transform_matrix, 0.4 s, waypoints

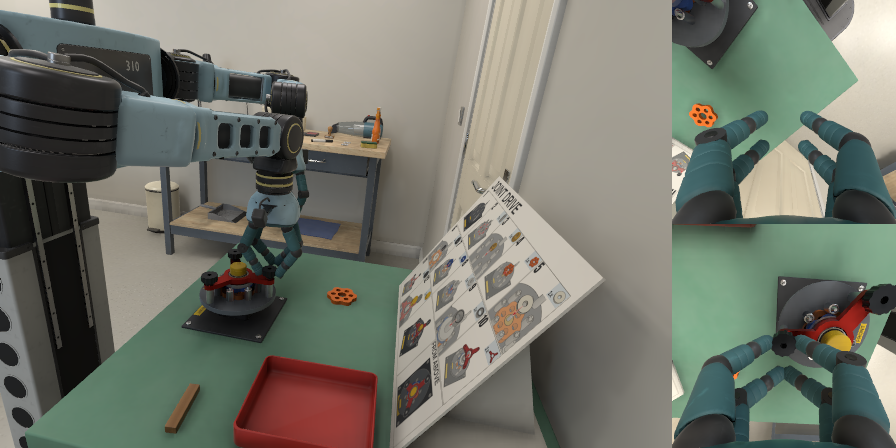R 420 -16 98, 0 0 -100, -99 -13 0, 19, tips 19 -18 130, 19 17 130, -19 5 127, -19 -5 127. L 366 177 142, 0 0 -100, -75 66 0, 33, tips 19 24 131, 19 -24 131, -19 -24 131, -19 24 131. Base. Camera 647 -583 403, -20 92 -34, 97 24 9
right matrix: 0.133 -0.991 0.004 0.420 -0.991 -0.133 0.001 -0.016 0.000 -0.005 -1.000 0.098; gripper: 0.019; thumb: 0.019 -0.018 0.130; index: 0.019 0.017 0.130; middle: -0.019 0.005 0.127; ring: -0.019 -0.005 0.127
left matrix: -0.664 -0.748 -0.003 0.366 -0.748 0.664 0.001 0.177 0.001 0.003 -1.000 0.142; gripper: 0.033; thumb: 0.019 0.024 0.131; index: 0.019 -0.024 0.131; middle: -0.019 -0.024 0.131; ring: -0.019 0.024 0.131
base: 0.000 0.000 0.000

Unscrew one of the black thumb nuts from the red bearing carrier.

right matrix: -0.019 -1.000 0.005 0.422 -1.000 0.019 -0.001 -0.015 0.001 -0.005 -1.000 0.099; gripper: 0.023; thumb: 0.019 -0.021 0.130; index: 0.019 0.021 0.130; middle: -0.019 0.009 0.127; ring: -0.019 -0.009 0.127
left thumb: 0.019 0.025 0.131; index: 0.019 -0.025 0.131; middle: -0.019 -0.025 0.131; ring: -0.019 0.025 0.131
